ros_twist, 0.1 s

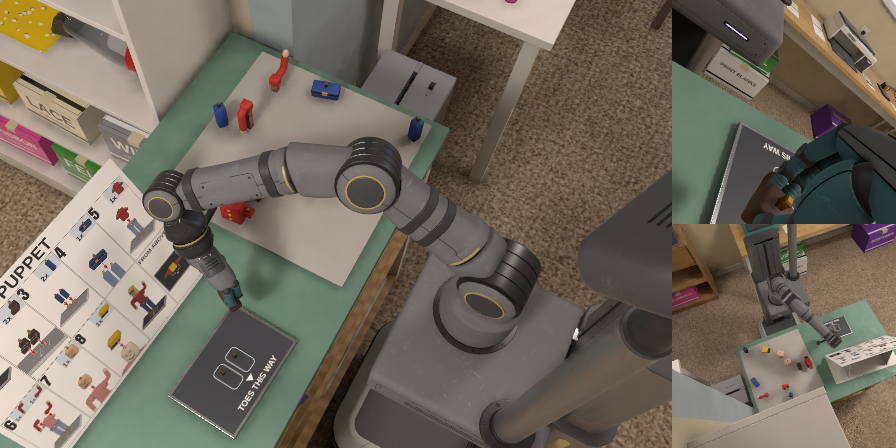R 456 174 102, -1 0 -100, -90 44 0, 19, tips 12 24 104, 17 54 105, 3 55 105. Base. Camera 124 475 1198, 18 -41 -89, -88 -47 3

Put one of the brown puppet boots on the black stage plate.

twist: {linear: {x: -0.104, y: 0.211, z: -0.042}, angular: {x: -0.01, y: 0.04, z: 0.87}}
gripper: {position: 0.004}
thumb: {thumb_x: 0.000, thumb_y: -0.015, thumb_z: 0.000}
index: {index_x: 0.000, index_y: 0.000, index_z: 0.000}
middle: {middle_x: 0.000, middle_y: 0.000, middle_z: 0.000}
cmd_vel: {linear: {x: 0.000, y: 0.000}, angular: {z: 0.00}}
